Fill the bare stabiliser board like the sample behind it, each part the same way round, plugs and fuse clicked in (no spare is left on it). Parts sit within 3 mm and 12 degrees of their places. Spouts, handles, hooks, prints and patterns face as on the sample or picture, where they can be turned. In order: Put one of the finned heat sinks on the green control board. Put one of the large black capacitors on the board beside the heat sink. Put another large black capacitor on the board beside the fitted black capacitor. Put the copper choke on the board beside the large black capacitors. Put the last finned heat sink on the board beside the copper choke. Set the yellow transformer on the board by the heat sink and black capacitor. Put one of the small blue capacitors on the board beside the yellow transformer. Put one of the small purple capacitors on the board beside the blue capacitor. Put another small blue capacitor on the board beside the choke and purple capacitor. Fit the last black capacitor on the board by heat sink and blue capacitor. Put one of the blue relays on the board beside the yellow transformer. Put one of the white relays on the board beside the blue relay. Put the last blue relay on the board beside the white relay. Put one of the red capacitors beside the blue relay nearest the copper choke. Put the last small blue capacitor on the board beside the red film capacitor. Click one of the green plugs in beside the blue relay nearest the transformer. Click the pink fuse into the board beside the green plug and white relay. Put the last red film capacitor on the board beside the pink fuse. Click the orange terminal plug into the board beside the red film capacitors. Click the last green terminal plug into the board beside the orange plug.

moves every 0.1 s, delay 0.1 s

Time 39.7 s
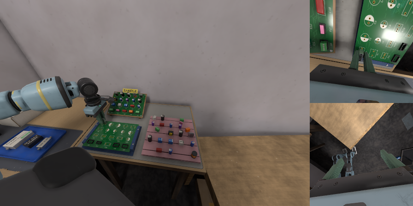C536 R606566228500600501585500448110e626542159 L426611353501600500486500401014e371549299 E532536

L500505500
L500504501
L500504500
L500503500
L500502500
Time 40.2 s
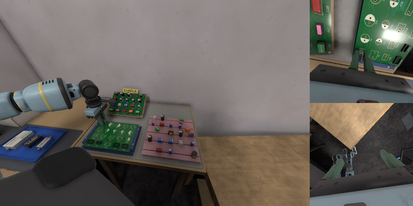C536 R606566228500600501585500448110e626542159 L426613353501600500486500401014e372550299 E532536

hold
hold
L500501500500500500510
L500501500500500500507
hold
hold
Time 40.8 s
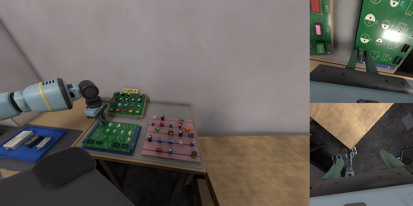C536 R606566228500600501585500448110e626542159 L426614353501600500486500401021e372550299 E532536

L500494500
L500484500
L503476499
L508475497
L519480493500500500512
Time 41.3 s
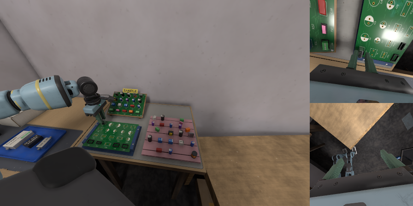C536 R606566228500600501585500448110e626542159 L426608353501600500486500401021e372549299 E532536

L533490489
L544498485
L550501482
L552501481
L553501481e530496529
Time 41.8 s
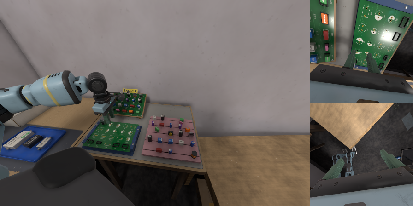C536 R606566228500600501585500448110e626542159 L444603347500600500486500401033e378548307 E532536

L553500481
L553499481
L553501481499500500500
L553501481
L550504482e545498522
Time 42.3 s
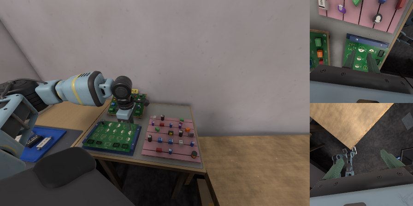C536 R606566228500600501585500448110e626542159 L472603337499600500486500401033e397547322 E532536

L544510484e540499517
L532513488
L519514492
L508510497
L502505499
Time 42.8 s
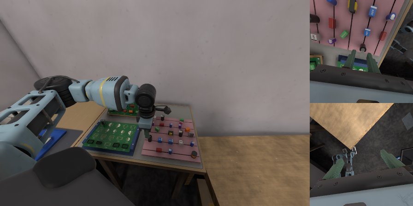C536 R606566228500600501585500448110e626542159 L492608329499600500487500401033e416548331 E532536

L500501500
hold
hold
L500501499
L501502499
L502505499
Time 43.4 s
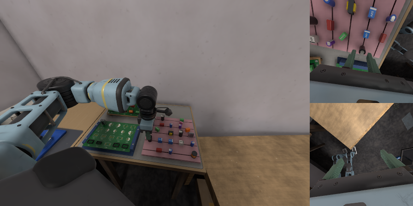C536 R606566228500600501585500448110e626542159 L492609329499600500487500401033e416549331 E532536

L502507499
L501509499
L500510499
L499510500
L500508500
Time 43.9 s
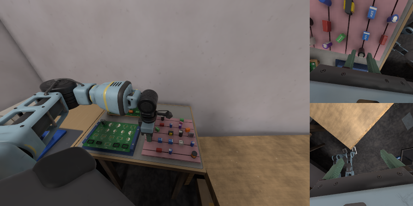C536 R606566228500600501585500448110e626542159 L493613329499600500487500401033e417551331 E532536

hold
L500502500
L500501500500500500478
hold
hold
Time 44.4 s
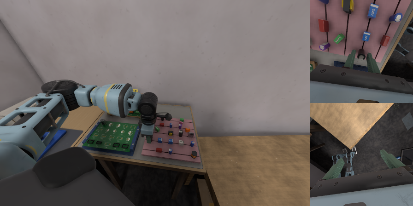C536 R606566228500600501585500448110e626542159 L493615329499600500486500401033e417552331 E532536

hold
hold
hold
hold
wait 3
L500489500
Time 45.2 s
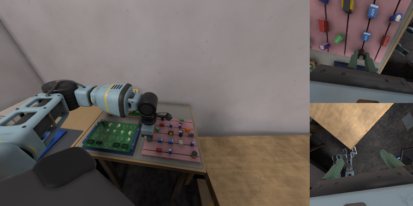C536 R606566228500600501585500448110e626542159 L493615329499600500486500401020e417552331 E532536

L499477500
L497467501
L492465503e491483497
L482472508
L470485513
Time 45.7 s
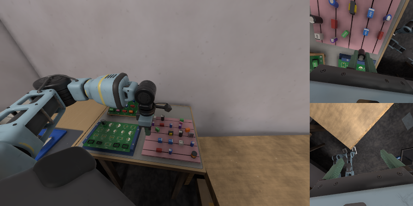C536 R607567229500600501585501448110e626542159 L489601330500600500486500401020e413546330 E532536

L459496517
L454498519
L452500520
L452500520
L453500520
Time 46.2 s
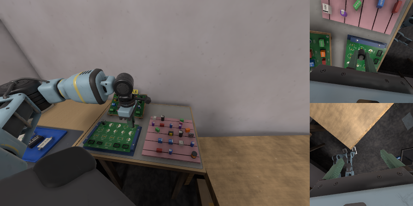C536 R607567228500600501585500448110e626542159 L466600340500600499486499401020e392548319 E532536

L452500520500500500500
L452500519
L454500518
L461500516
L469502513
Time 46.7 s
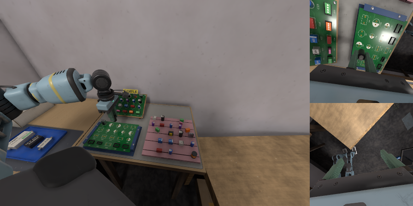C536 R607567228500600501585500448110e626542159 L442600350501600499486499401020e378548307 E532536

L481511508
L491519504
L498522501
L500518501
L501510500
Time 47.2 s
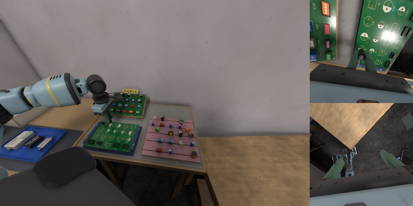C536 R607567228500600501585500448110e626542159 L437608352500600499486499401020e376549305 E532536

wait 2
L500500500
hold
L499502500
L499503500
L500504500
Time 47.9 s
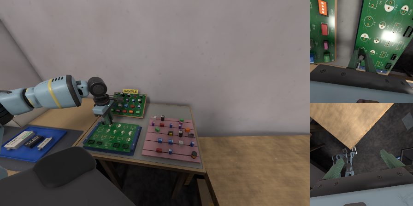C536 R607567229500600501585500448110e626542159 L437610352500600499486499401020e376550305 E532536

L500504500
L500504500
L500504500
L500505500
L500504500
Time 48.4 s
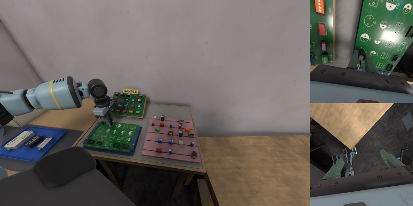C536 R607567229500600501585500448110e626542159 L437612352501600499486499401020e376550305 E532536

L500502500
L500501500
hold
hold
L500500500500500500510
L500500500500500500508
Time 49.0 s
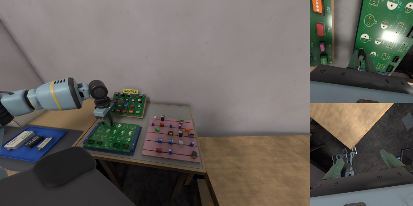C536 R607567229500600501585500448110e626542159 L437613352500600499486499401021e376550305 E532536

hold
hold
L500495500
L500486500
L504479501
L511477502
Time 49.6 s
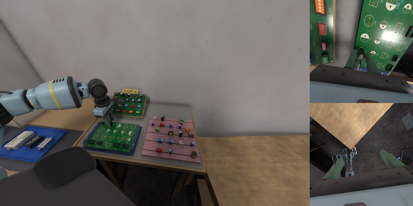C536 R607567228500600501585500448110e626542159 L437610352501600500486500401028e376550305 E532536

L523482504500500500505
L535492506
L544499508
L547501508
L548500509e538500528
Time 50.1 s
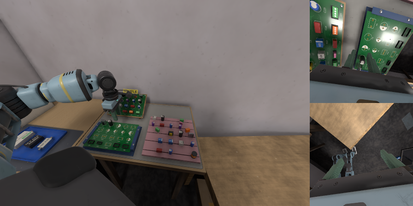C536 R607567228500600501585500448110e626542159 L453603355500600500486500401033e389550317 E532536

L549500509e540498526
L549500509
L549500508
L548500508500500500500
L548500508
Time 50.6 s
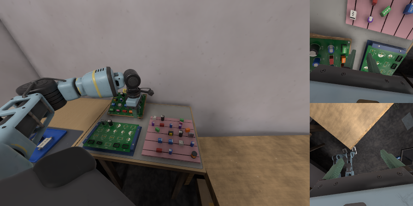C536 R607567228500600501585500448110e626542159 L479603360500600500486499401033e412550329 E532536

L548501508
L548501508500500500500
L546505508
L541511507e541502503
L530515505
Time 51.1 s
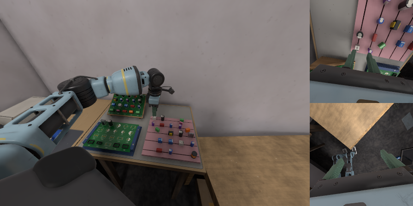C536 R607567228500600501585500448110e626542159 L502604364499600499486499401033e432551334 E532536

L517515503
L507512501
L502505501
hold
hold
